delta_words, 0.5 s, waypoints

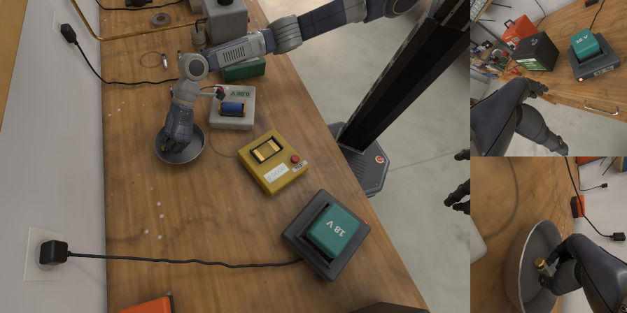R -193 608 346, -56 82 -12, 21 0 -98, 6, tips 15 30 124, 16 59 125, 7 43 72, -10 40 64, -21 40 57. L 452 455 178, 0 100 0, 49 0 87, 96, tips 15 12 123, 21 -106 124, 4 -106 125, -13 -107 122, -28 -104 102. Camera 627, -1 89 45, 100 1 0

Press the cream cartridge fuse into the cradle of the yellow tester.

R right 24 up 45 near 3 ccw 2 close 6t501512496i502488496m500500494r500500495l500501496 L right 0 tipaway 0
